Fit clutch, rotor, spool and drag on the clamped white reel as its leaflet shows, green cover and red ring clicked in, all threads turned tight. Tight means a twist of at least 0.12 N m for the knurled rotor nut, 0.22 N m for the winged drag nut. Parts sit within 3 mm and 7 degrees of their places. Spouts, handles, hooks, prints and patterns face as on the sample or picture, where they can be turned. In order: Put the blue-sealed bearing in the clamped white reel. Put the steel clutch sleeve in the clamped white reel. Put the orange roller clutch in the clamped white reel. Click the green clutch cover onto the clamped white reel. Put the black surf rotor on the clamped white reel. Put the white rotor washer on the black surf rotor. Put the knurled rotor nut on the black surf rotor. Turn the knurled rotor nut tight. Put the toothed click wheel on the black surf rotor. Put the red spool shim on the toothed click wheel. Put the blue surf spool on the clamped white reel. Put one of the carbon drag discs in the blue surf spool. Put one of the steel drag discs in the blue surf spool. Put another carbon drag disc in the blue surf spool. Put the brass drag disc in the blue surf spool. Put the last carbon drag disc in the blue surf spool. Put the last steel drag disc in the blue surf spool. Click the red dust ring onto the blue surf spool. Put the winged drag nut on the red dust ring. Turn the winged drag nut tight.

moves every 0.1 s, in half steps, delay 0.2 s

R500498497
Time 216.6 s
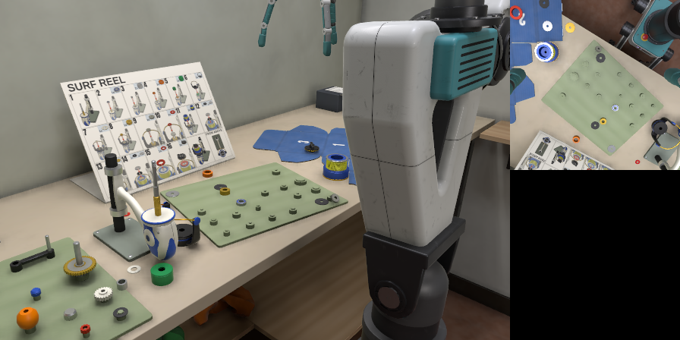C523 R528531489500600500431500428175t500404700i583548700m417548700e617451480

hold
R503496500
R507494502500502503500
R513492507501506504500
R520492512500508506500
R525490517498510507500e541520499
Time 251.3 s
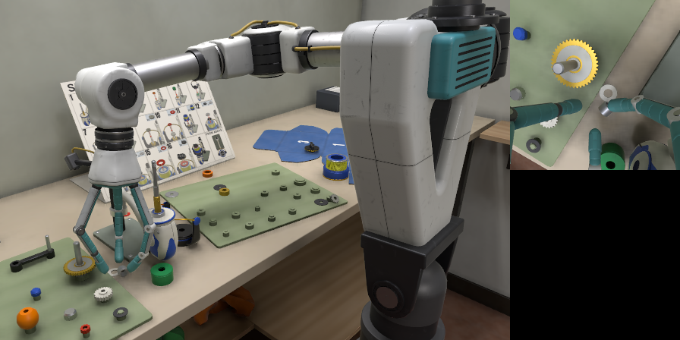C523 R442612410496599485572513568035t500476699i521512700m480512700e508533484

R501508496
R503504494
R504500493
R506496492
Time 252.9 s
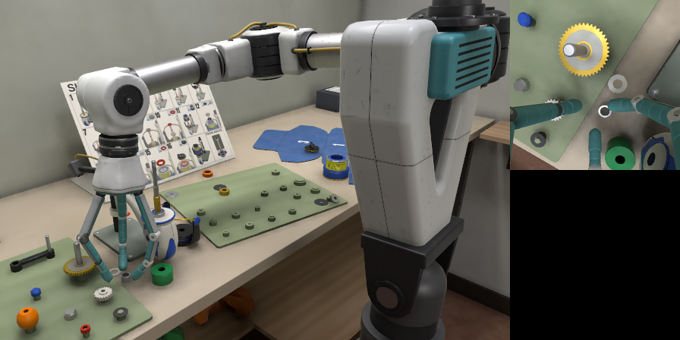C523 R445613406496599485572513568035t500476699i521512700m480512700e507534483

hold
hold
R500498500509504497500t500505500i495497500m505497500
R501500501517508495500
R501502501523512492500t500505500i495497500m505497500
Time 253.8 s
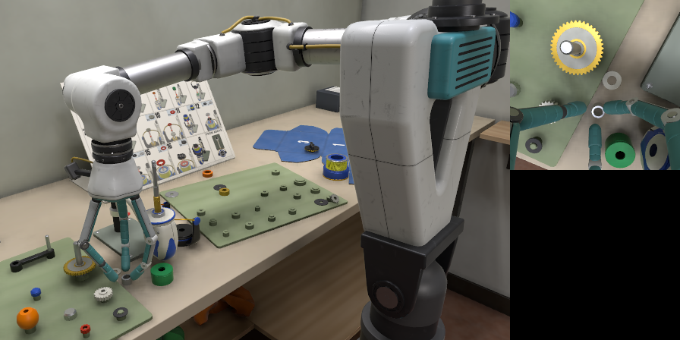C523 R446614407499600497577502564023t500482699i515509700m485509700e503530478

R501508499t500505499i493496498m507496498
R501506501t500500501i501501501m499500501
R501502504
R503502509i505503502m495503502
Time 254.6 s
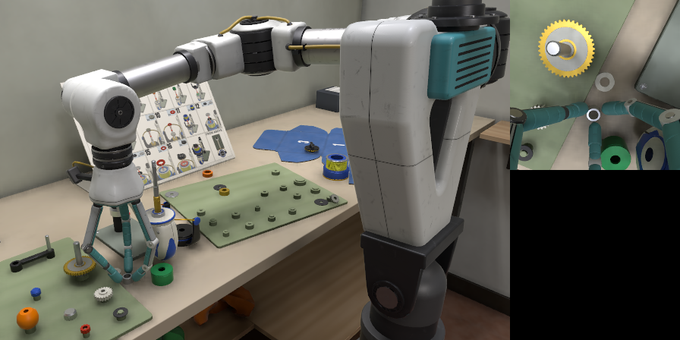C523 R446616409500600500577500563019t500484700i514508700m486508700e502530477

R501498510
hold
hold
hold
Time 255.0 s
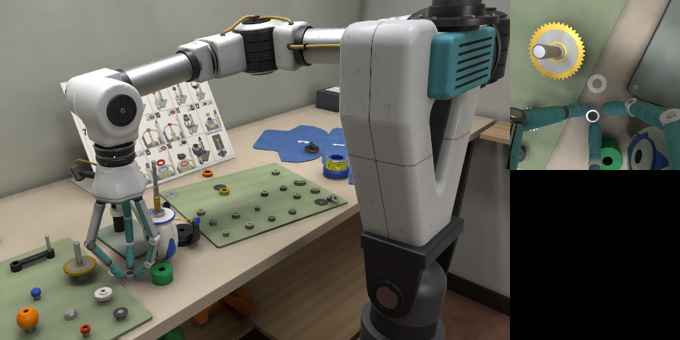C523 R446616411500600500577500563019t500484700i514508699m486508700e504530478

hold
R501504496
R503510492
R503510492
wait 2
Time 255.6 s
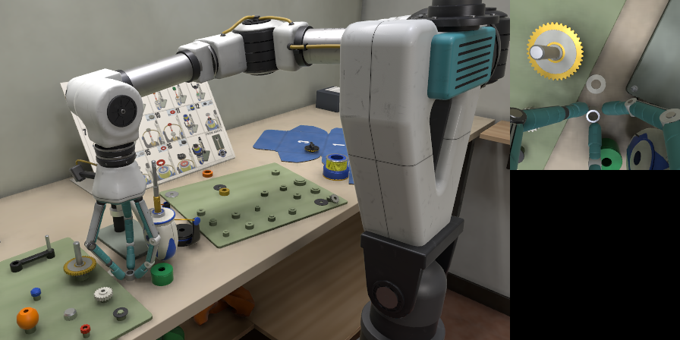C523 R446616411500600500577500563019t500484700i514508699m486508700e504531478

R501500499
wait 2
Rt500506500i496498500m505497500
hold
Rt500506500i496498500m505497500
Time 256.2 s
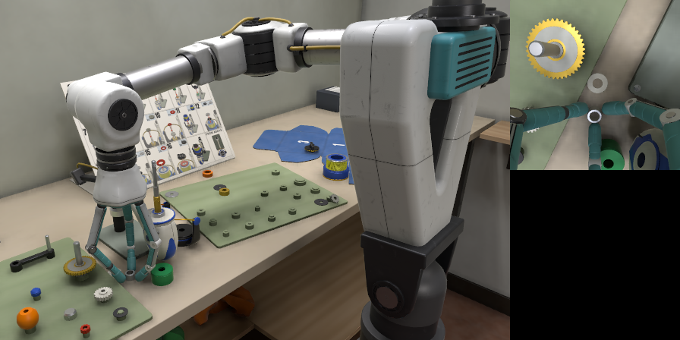C523 R447617411500600500577500563019t500484700i514508699m486508700e503531478

Rt500503498i496497498m505497498
Rt500507497i491494496m510494496
Rt500507497
Rm509495496
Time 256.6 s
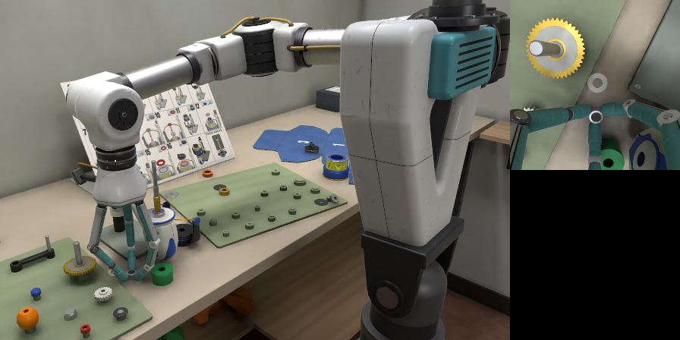C523 R447617411500600500577500563013t500488700i512507700m489506700e503531478

hold
hold
R500494497
R500488497
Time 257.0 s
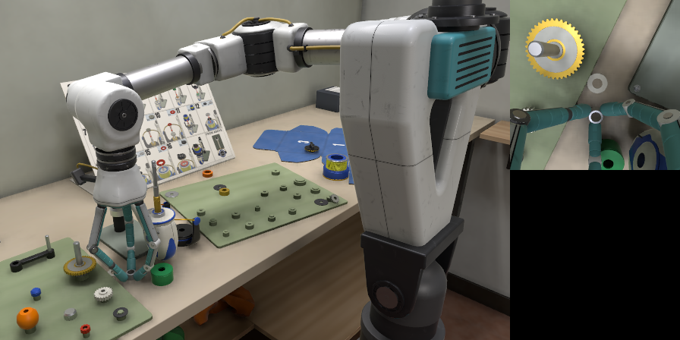C523 R447617411500600500577500563012t500488699i512507699m489506699e504531478

R500480497
R500476497
hold
hold
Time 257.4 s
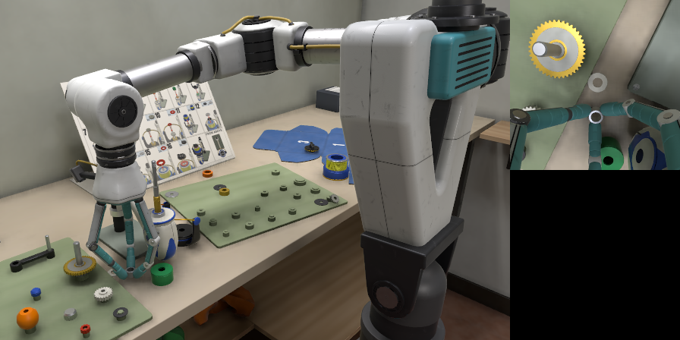C523 R447616411500600500577500563012t500488699i512507699m489506699e504530478

R501496499
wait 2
R500486497
R500472497
R500448497
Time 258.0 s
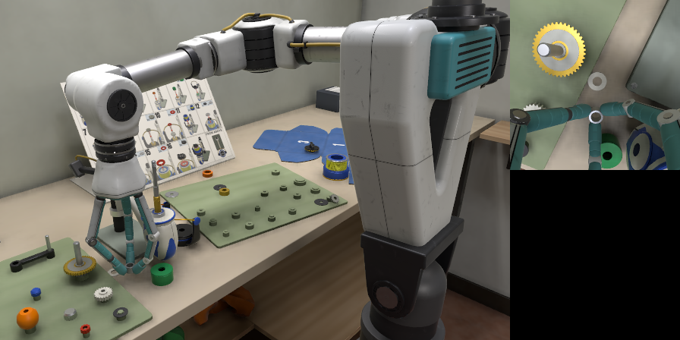C523 R447614411500600500577500563012t500488699i512507699m489506699e504529478

R500428497
R500402497
R501384499
R500370497
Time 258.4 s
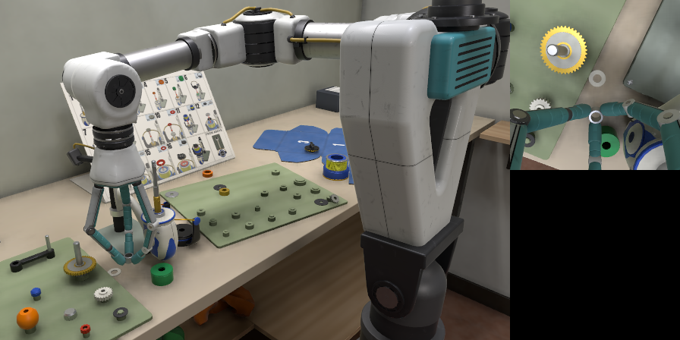C523 R447607411500600500577501563012t500488699i512507699m489506699e504525479

R503368500501504499500i490496497
R508372511501512499500
R518380524500522500500
R538394542500534500500
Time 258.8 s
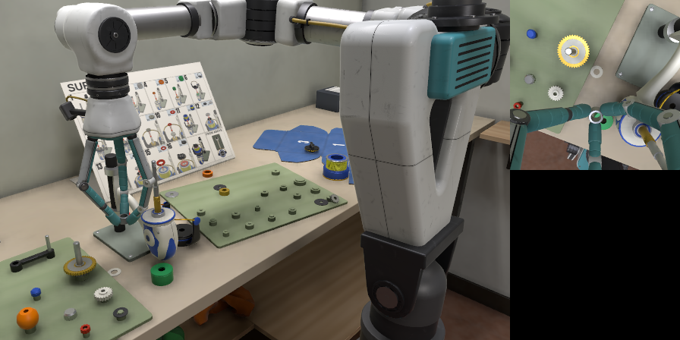C523 R447587411500600500578501563012t500488699i512507699m489506699e504515479

R554408550499540499500
R557430550499542499500
R547452543500540500500i491494497
R529488527501534499500
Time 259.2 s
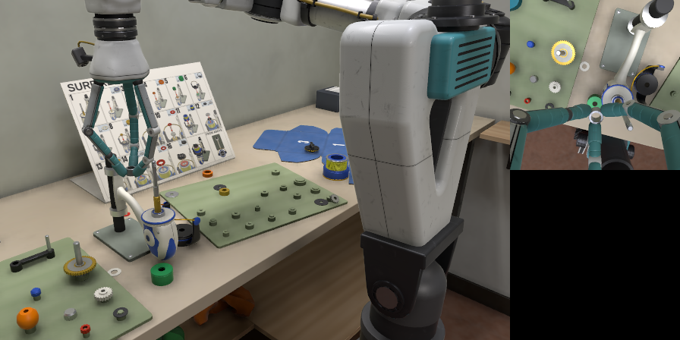C523 R452568417500600500587501550012t500489699i511507699m489506699e510505484

R514514512501526499500
R504522499500516497500
hold
hold
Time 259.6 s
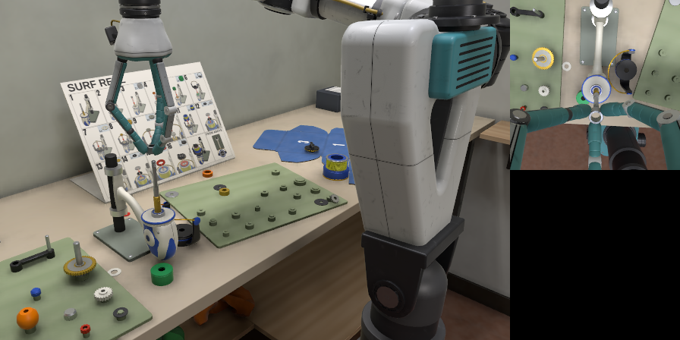C523 R458564423499600499595501531012t500489699i511507700m489506699e515502490

R500500497
hold
hold
R500510497
R500524497
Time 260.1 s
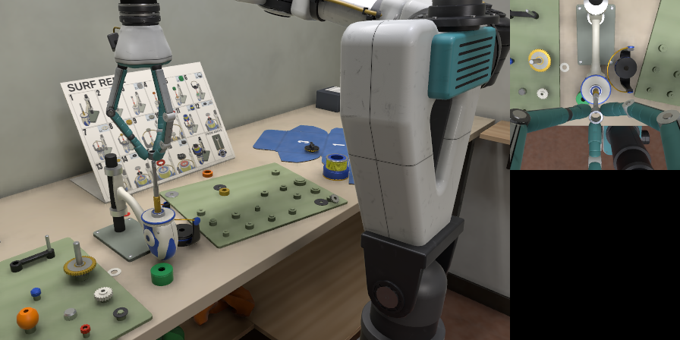C523 R458566423500600499596500527012t500489699i511507700m489506699e515503490

R500546497
R499562499
R500568497
R501566499
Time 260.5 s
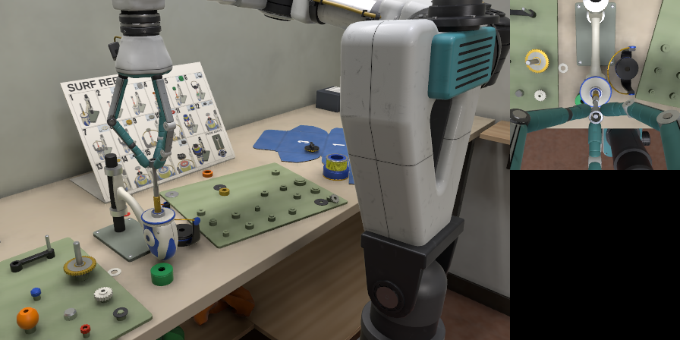C523 R458571423500600499596500527012t500489699i511507700m489506699e515505490

R500552497
R500540497
R500528497
R501520496
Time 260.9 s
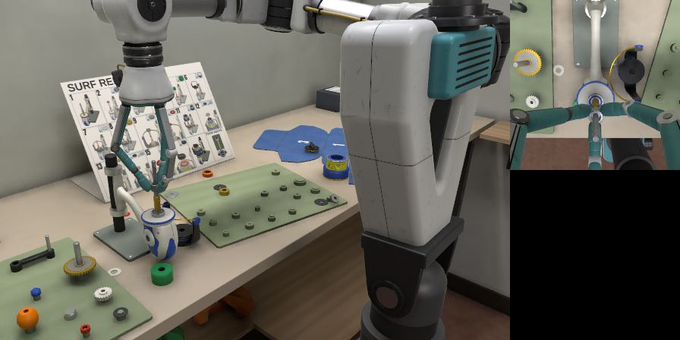C523 R458581423500600499596500527012t500489699i511507700m489506699e515511491

hold
R500504497
hold
hold
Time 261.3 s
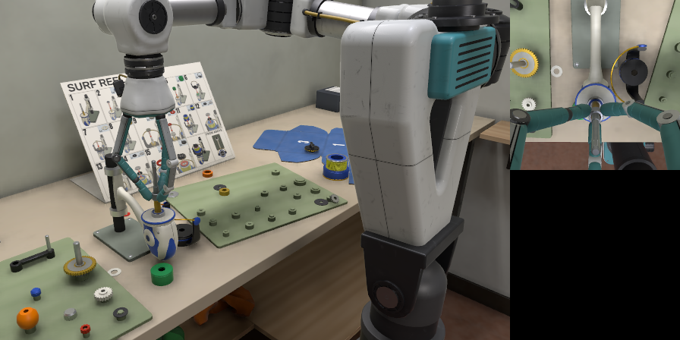C523 R458585423500600499596500527012t500489699i511507700m489506699e514513492

R500506497
R500514497
R500522497
R500524497
R500522497
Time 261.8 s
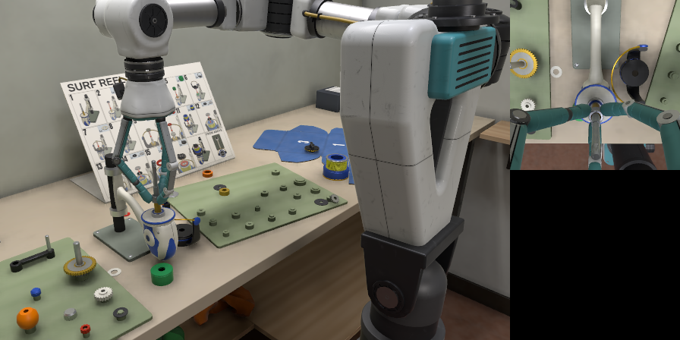C523 R458587423500600499596500527012t500489699i511507700m489506699e514514492

R500518497
Rt500506498i490494496m509496497
R500504497
hold
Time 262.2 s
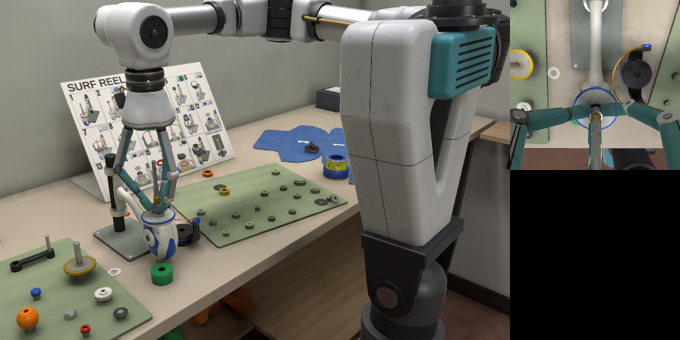C523 R458590423500600499596500527012t500489699i511507700m489506699e514516492

hold
Rt500503499i495497498m504498499
Rt500501500i500500501m500500501
Rt500499500i501500500m499500500
Rt500498500i501501500m499501500
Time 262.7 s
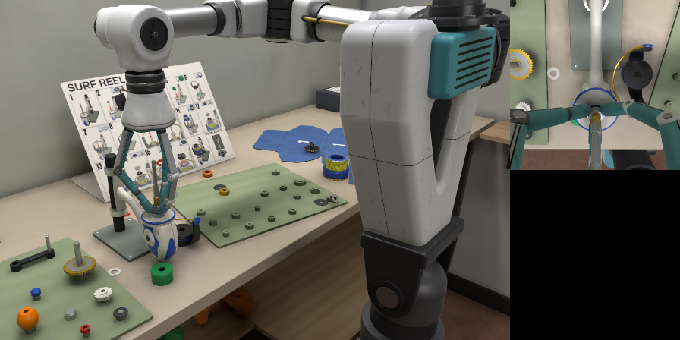C523 R458591423500600499596500527013t500488699i511507699m489507700e514516492

Rt500497500i502501499m498501499
Rt500497500
Rt500497500i502501500m498501500
hold
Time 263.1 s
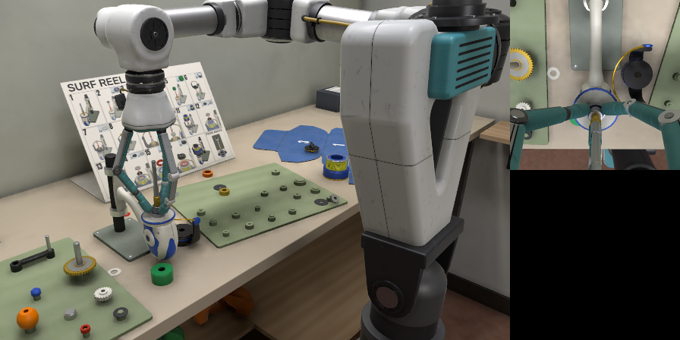C523 R458591423500600499596500527017t500486700i513508700m487508700e514516492

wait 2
R500470497501510501500t500495500i504502500m495503500
R500442497501518501500t500492500i507504500m493504500e504460499
R501412496501530501500
R503402497500538500500
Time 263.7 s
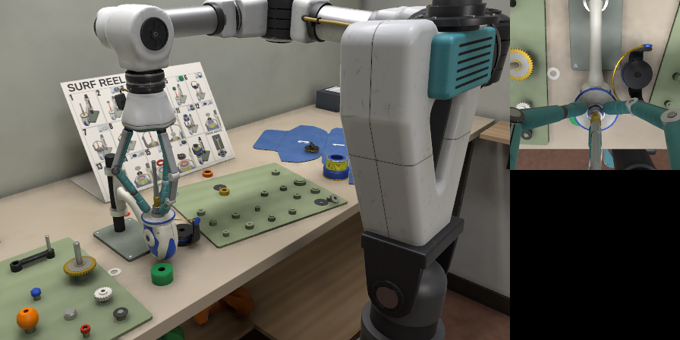C523 R458590423500600499596500526024t500482700i516509700m484509700e514516492

R503398503500544500500
R504404513499546499500
R509422533500546500500
R516448554500546500500
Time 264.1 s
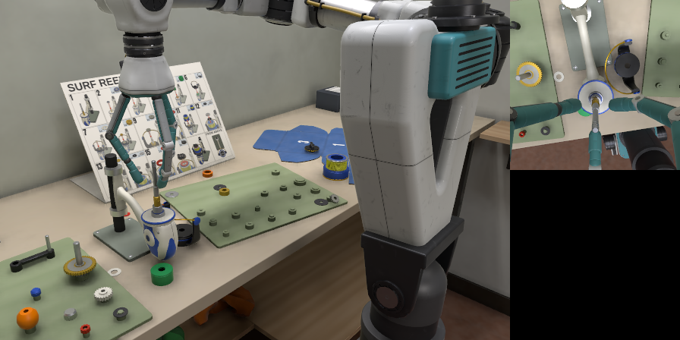C523 R458575423499600500600501507037t500475700i522513700m479512700e516506491

R523482581501546499500
R528510601500546497500
R531532612500542497500
R529544616500540500500
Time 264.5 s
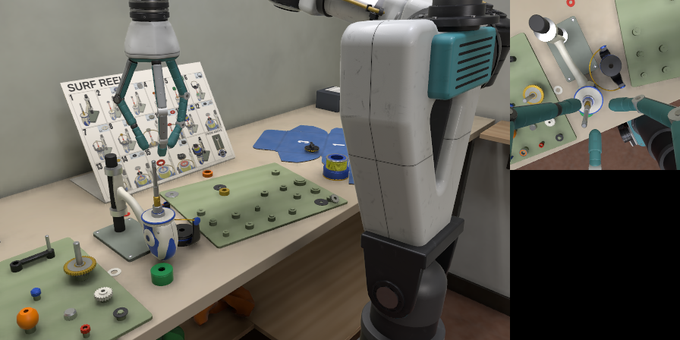C523 R460565431499600500598501480037t500475700i522513700m479513700e522501496

R525548618500540500500
R521550619501542499500
R512550619501544499500
R507550619503544500500
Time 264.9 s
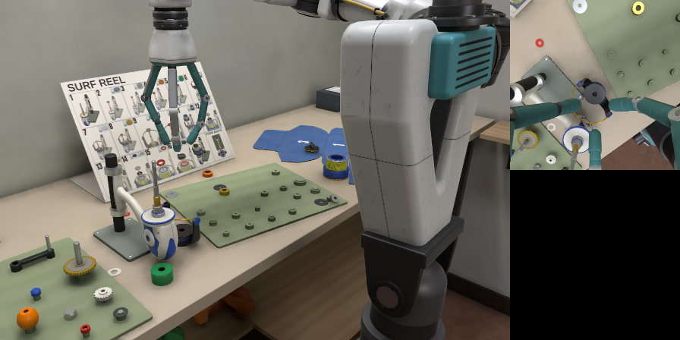C523 R465571451499600499590500456037t500475700i522513700m479513700e535505506

R502550620503544500500
R501550622501544501500
R502552620500544500500
R505554620500542500500
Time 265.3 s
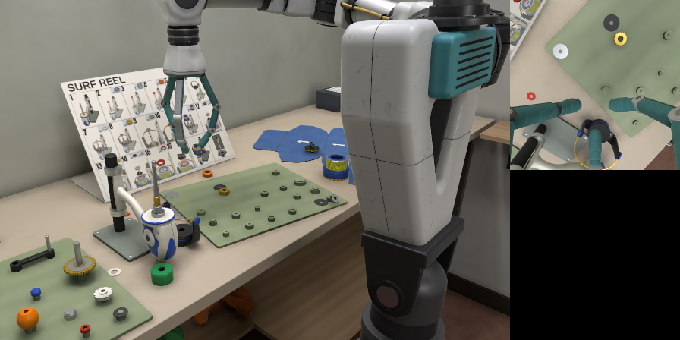C523 R467580472500600500576500435037t500475700i522513700m479513700e545510513

R508552620501540499500
R509552619503538500500
R512554619503538500500
R512554616501538501500e530524510
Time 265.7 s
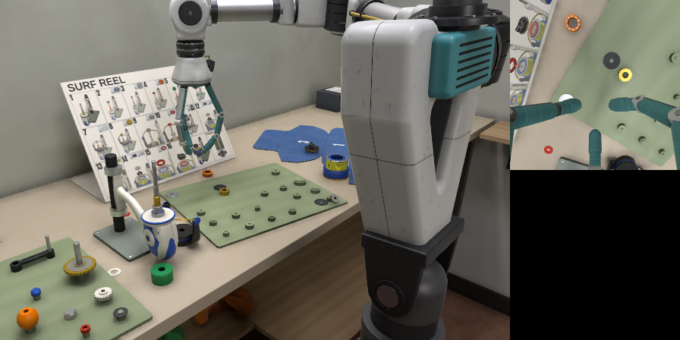C523 R467589493500600499557499418037t500475700i522513700m479513700e553516517

R511552606501542501500
R510546591501542501500
R509544564501538499500
R505538537501528499500
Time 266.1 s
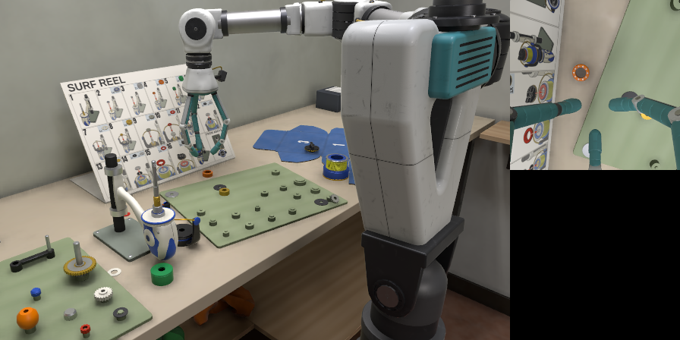C523 R469599513500600499537499407037t500475700i522513700m479513700e558520518

R501526516503516500500
R500512503501508501500
hold
hold
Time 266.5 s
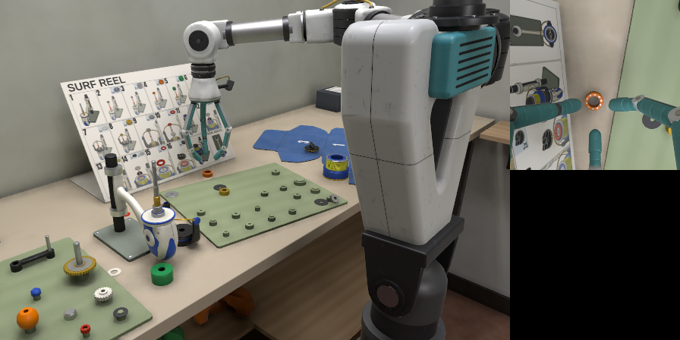C523 R470606522500600499520499402037t500475700i522513700m479513700e559523519

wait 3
R499496496
hold
hold
R500518497
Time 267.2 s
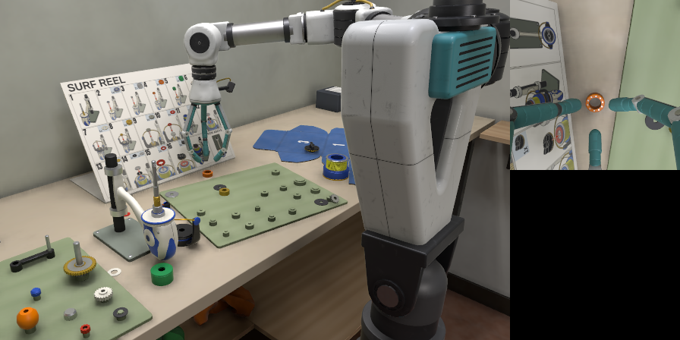C523 R470606522500600500518500402037t500475700i522513700m479513700e559523519

R500538497
R500552497
R500548497
R501538496
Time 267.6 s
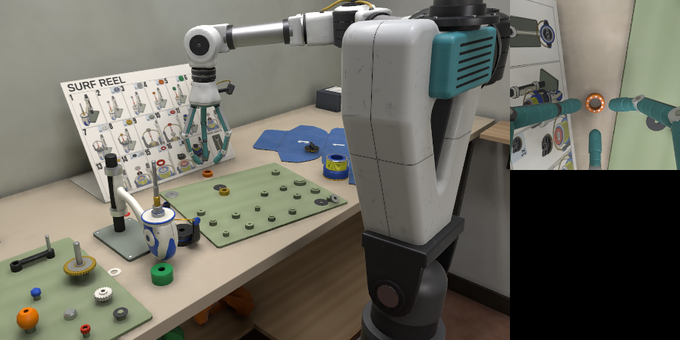C523 R470609522500600500518500402037t500475700i522513700m479513700e559525519

R500526497
R500516497
hold
hold
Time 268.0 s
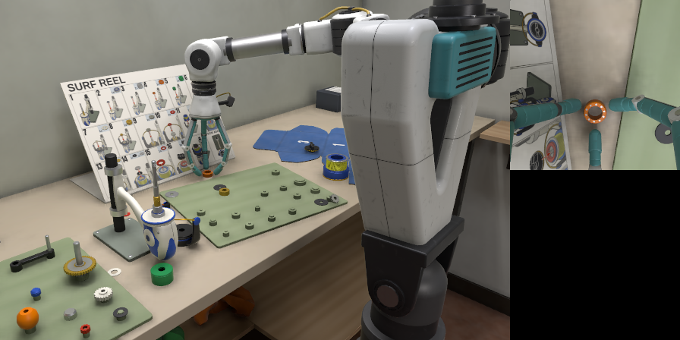C523 R470616522500600500518500402037t500475700i522513700m479513700e558528518

hold
Rt500503500i497498500m503498500
Rt500505500i495497500m505497500
Rt500505500
Rt500505500i495497500m505497500
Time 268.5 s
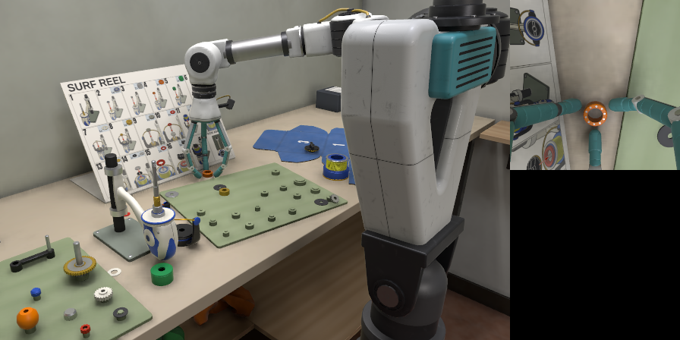C523 R470617522500600500518500402036t500476700i521512700m479512700e558529518

Rt500505500i495497500m505497500
Rt500501500i499500500m505497500
Rt500504498i495497498m505497498
R501498499t500508497i490494496m509494496
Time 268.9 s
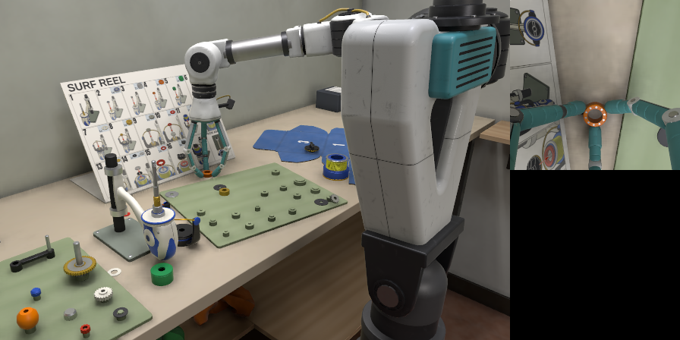C523 R470617522500600500518500402025t500481700i517510700m484509700e558529518

Rm509495496
hold
hold
R500486497
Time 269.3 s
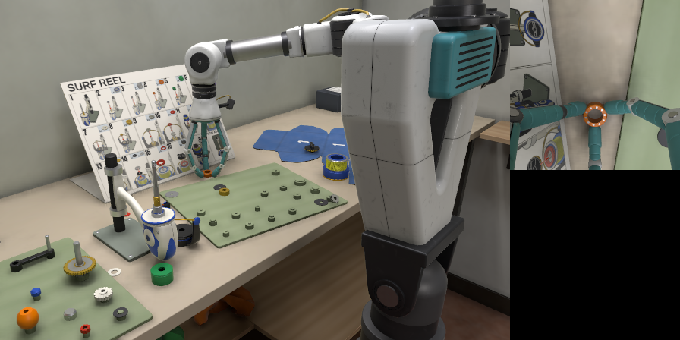C523 R470617522500600500518500402023t500482699i516509699m485509700e558529518

R500472497i491494497
R499454496
R500442489501504499500
R496434465501508499500
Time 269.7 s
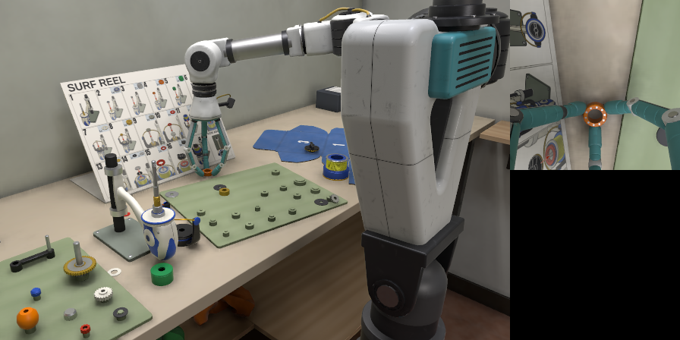C523 R470616522500600500518500402023t500482699i516509700m485509700e558528518

R491430433500514500500
R489432405500514500500
R486432388500514500500
R486436380499514499500e470464490
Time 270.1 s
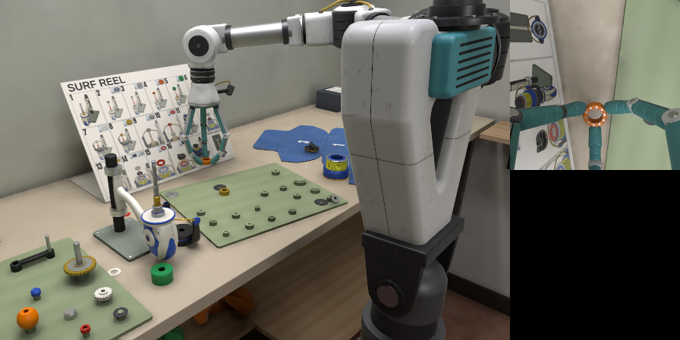C523 R469606517500600500515500401023t500482699i516509700m485509700e558523518

R485438378499512499500e469466488
R486442377499512499500
R485442375500512500500
R485444375500512500500
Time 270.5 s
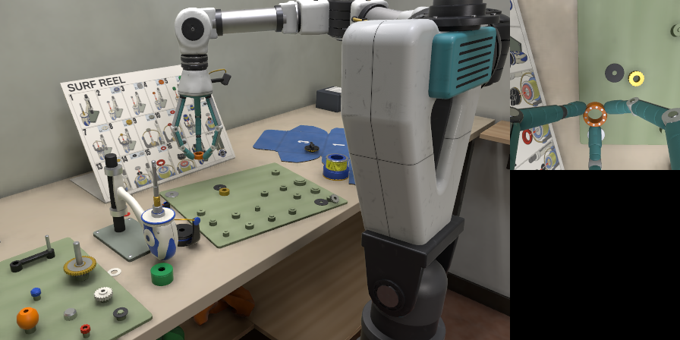C523 R467595499500600500506500400023t500482699i516509700m485509700e554517517

R484444377500512500500
R482446375499512499500
R482446375499512499500
R485448375499512499500
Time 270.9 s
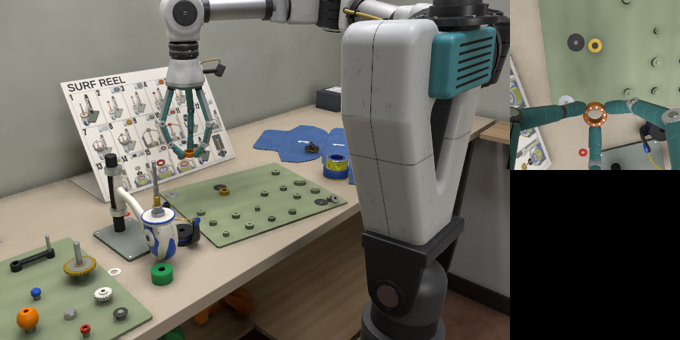C523 R464586478500600500499500400023t500482699i516509700m485509700e546512513

R486446374500512500500
R486446374500512500500
R488446375500512500500
R488446375499512501500
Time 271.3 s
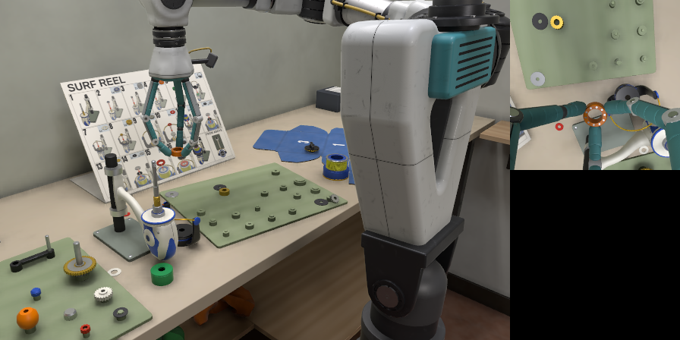C523 R461577457500600500492500400023t500482699i516509700m485509700e535507507

R488446378499512501500
R489452385499512501500
R490460401500514500500e453464443
R493484429500514500500
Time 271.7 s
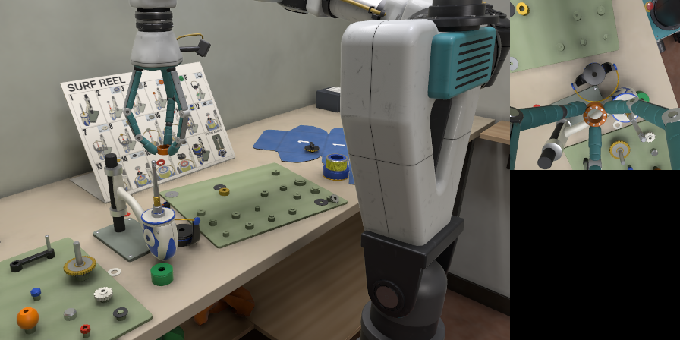C523 R459569437500600500485500401023t500482699i516509700m485509700e524501497

R496504459500514500500
R499512482
hold
hold
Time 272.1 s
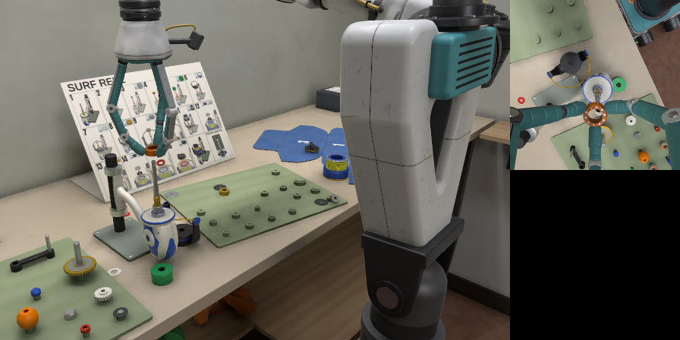C523 R458565423500600501477500403023t500482699i516509700m485509700e517496489

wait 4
R500500497
hold
hold
R500514497
R500530497
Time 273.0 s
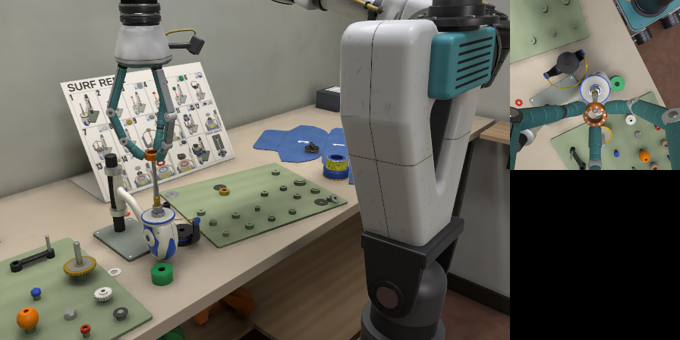C523 R458566423500600500476500403023t500482699i516509700m485509700e517497489

R500556497
R500574497
R501584496
R500582497
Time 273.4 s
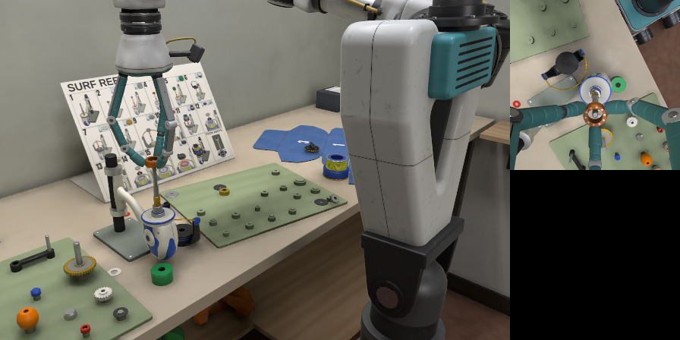C523 R458570423500600500475500403023t500482699i516509700m485509700e516499490

R500568497
R500552497
R500536497
R501524496
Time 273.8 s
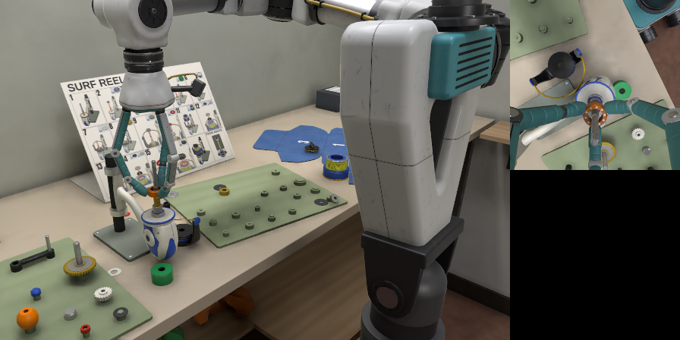C523 R458584423500600500476500403023t500482699i516509700m485509700e515506491

hold
R500504497
hold
hold
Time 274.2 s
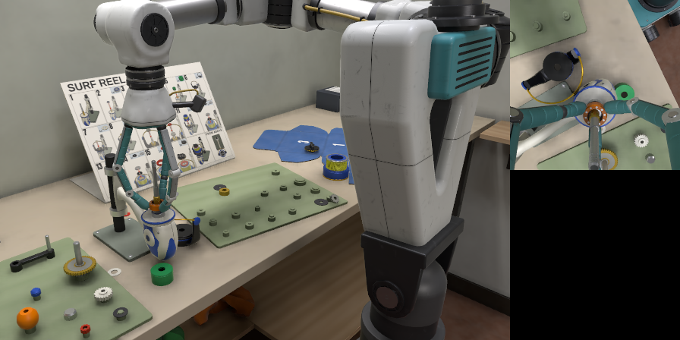C523 R458589423500600500476500403023t500482699i516509700m485509700e515509491

R500504497
R500508497
hold
R500504497
hold
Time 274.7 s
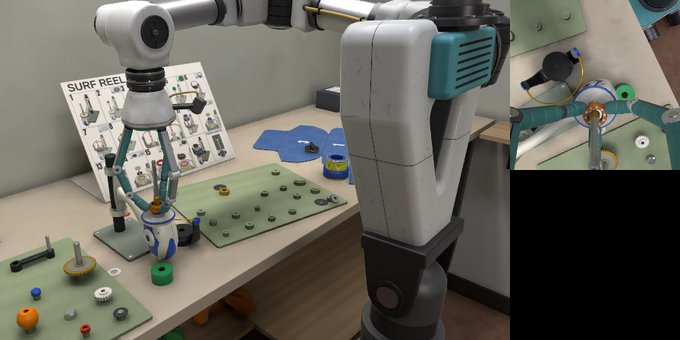C523 R458590423500600500476500403023t500482699i516509700m485509700e514509491

hold
hold
Rt500505499i493495498m507496498
Rt500502499i498498499m502499499
Rt500499500i501500500m499500500
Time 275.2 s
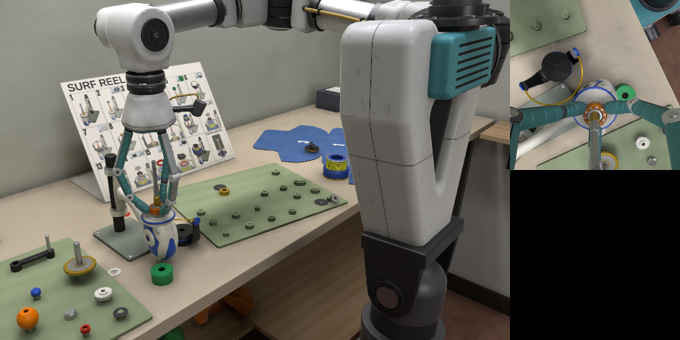C523 R458591423500600500476500403023t500482699i516509700m485509700e514510491

Rt500499500i501501500m499501500
Rt500498500i501501500m499501500
Rt500498500i502501500m498501500
Rt500498500i502501500m498501500
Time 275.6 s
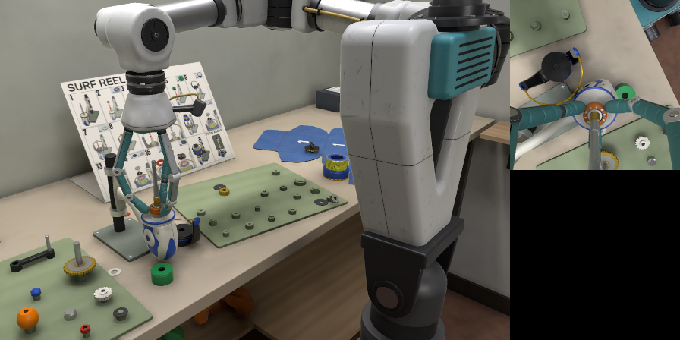C523 R458591423500600500476500403027t500480699i518510700m484510700e514510491

Rm497501500
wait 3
R504484493500506500500t500494500i504503500m496503500
R514474483500512500500t500489500i509505500m491506500
R536482457500518500500t500485500i513507500m487508500
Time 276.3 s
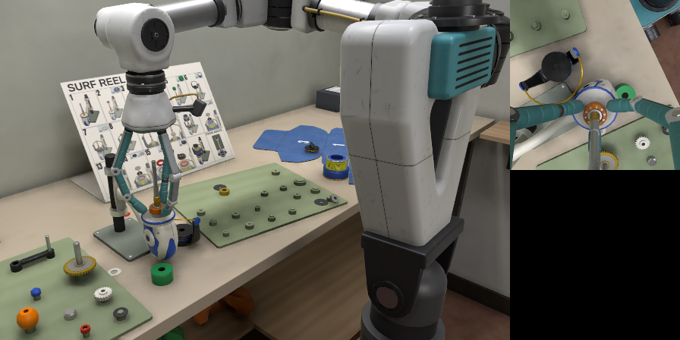C523 R458591423500600500476500403032t500478699i520511700m480511700e514510491

R555504436500520500500t500484500i515508500m485508500
R555530430501516499500t500484500i515509500m485508500
R538550444t500489500
R513572465499504499500
